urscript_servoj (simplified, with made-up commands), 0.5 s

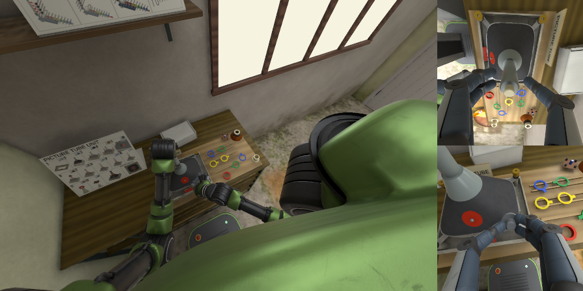R joints -39 -31 121 9 -33 112, 382 -53 939, 70 -7 -71, -8 -100 1, 13, tips 0 -15 145, 12 16 147, -12 15 147. L joints -30 7 119 -16 -88 -159, 485 27 1056, 0 0 -100, 100 -6 0, 46, tips 0 32 146, 12 -31 147, -12 -31 146. Torso joints 739. Base. Camera 93 -31 1730, 47 -23 -85, -43 -90 0
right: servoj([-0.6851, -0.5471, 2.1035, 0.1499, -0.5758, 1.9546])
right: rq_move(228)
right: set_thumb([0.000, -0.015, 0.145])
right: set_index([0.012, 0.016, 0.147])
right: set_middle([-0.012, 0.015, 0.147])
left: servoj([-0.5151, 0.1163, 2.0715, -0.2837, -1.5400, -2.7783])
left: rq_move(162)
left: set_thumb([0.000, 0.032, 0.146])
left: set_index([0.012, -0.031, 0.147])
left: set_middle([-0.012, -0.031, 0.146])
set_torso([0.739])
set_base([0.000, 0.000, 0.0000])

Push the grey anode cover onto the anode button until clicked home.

right: servoj([-1.0768, -0.4527, 1.9844, -0.5695, -0.5034, 2.6413])
right: rq_move(255)
right: set_thumb([0.000, 0.010, 0.132])
right: set_index([0.012, -0.005, 0.137])
right: set_middle([-0.012, -0.006, 0.137])
left: set_middle([-0.012, -0.031, 0.147])
set_base([0.000, 0.000, -0.0002])
